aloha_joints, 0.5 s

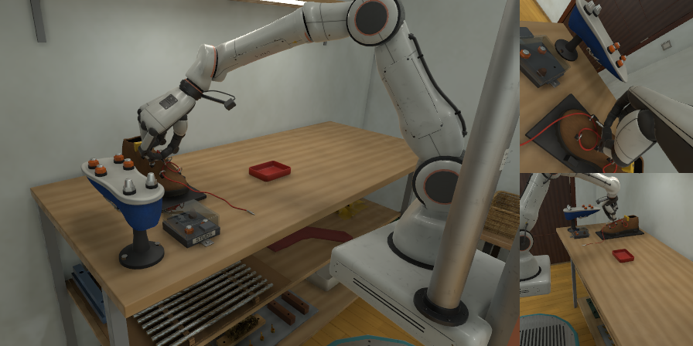R joints -28 26 86 26 54 -117, 626 407 108, 35 3 -94, -18 98 -4, 0, tips 24 59 154, 26 79 156, 10 64 92, -14 60 81, -31 59 74. Torso joints 390. Base. Camera -268 726 445, 75 -55 -37, -58 -82 4
[-0.482, 0.452, 1.497, 0.450, 0.942, -2.042, 0.00, 0.024, 0.059, 0.154, 0.026, 0.079, 0.156, 0.010, 0.064, 0.092, -0.014, 0.060, 0.081, -0.031, 0.059, 0.074, 0.390, 0.000, 0.000, 0.000]

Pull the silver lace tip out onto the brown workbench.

[-0.437, 0.599, 1.242, 0.357, 1.147, -1.994, 0.00, 0.025, 0.062, 0.153, 0.026, 0.077, 0.155, 0.010, 0.064, 0.092, -0.014, 0.059, 0.081, -0.030, 0.058, 0.075, 0.390, 0.000, 0.000, 0.000]
